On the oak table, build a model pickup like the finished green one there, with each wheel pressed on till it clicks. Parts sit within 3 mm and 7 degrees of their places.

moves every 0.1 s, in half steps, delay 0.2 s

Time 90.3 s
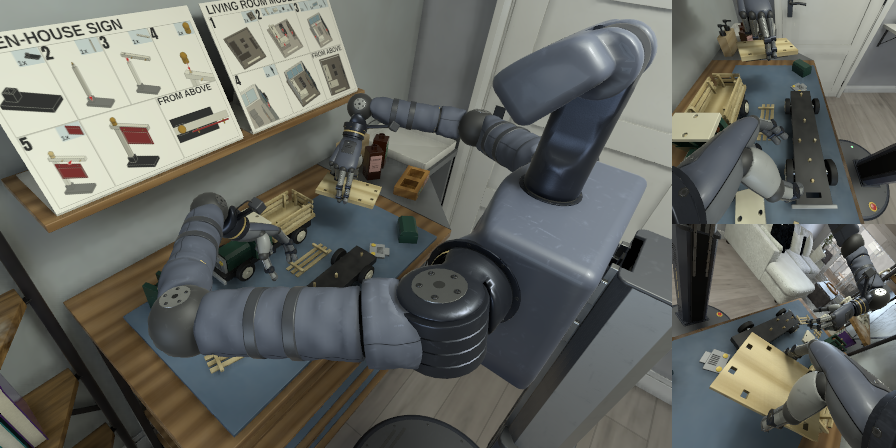C539 R520658483499600500469500405096t515493624i524605624m507603625r490543556l478542551e600611487 L480668415543583465461482410069t515495624i524411626m506411626r490460566l478461560e458613333

R501486457500472500500
R501490457500472500500
R501492457500472500500
R500498455500472500500
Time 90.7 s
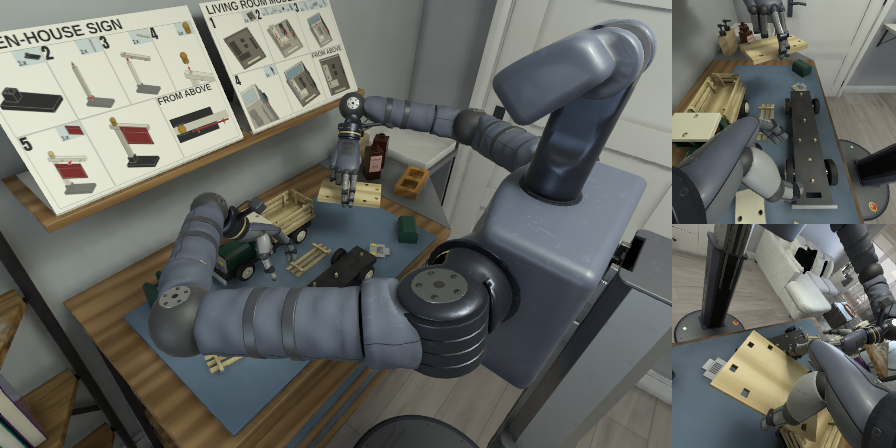C539 R520654473500600500492500400096t516493624i524605625m507603625r490543556l478542551e595611486 L480668415543583465461482410069t515495624i524411626m506411626r490460566l478461560e458613333

R501500457500472500500t500541500e478496495
R501504457499472498500e477498494
R501508457499472498500e476502492
R501512457500472500500
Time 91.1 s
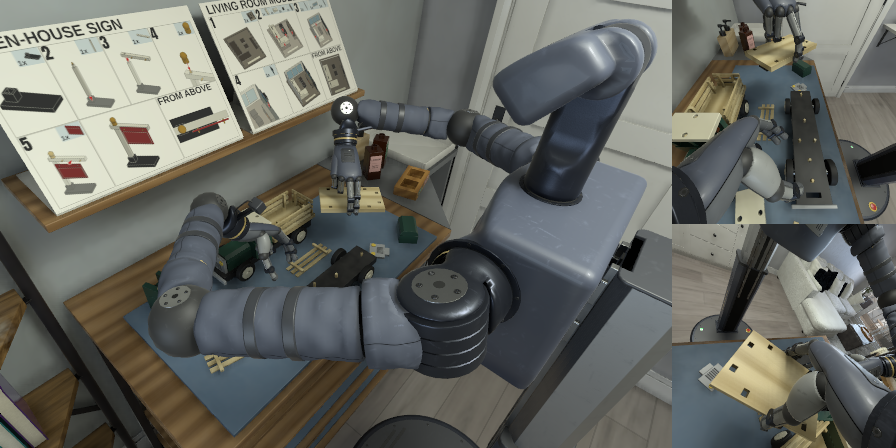C539 R520654465499600500511501401096t516493624i523605625m507603625r490543556l478542551e591610485 L480668415543583465461482410069t515495624i524411626m506411626r490460566l478461560e458613333

R500514460500472500500
R500518460500472500500
R499522462500472500500
R501524464500472500500
